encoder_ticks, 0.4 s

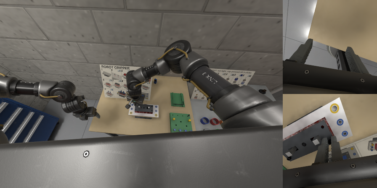R joints 82 -9 -124 87 -57 -6 -153, 425 16 116, 0 0 -100, 37 93 0, 8. L joints 82 49 -123 127 -60 -27 -17, 336 317 151, 0 0 -100, 0 -100 0, 76. Torso joints 914. Base. Camera 118 -4 794, 51 -3 -86, -6 -100 0
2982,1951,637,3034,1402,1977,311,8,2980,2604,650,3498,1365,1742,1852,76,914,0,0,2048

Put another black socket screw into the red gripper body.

2922,1979,735,3008,1307,1922,805,0,2980,2603,650,3498,1364,1741,1853,76,914,0,0,2048
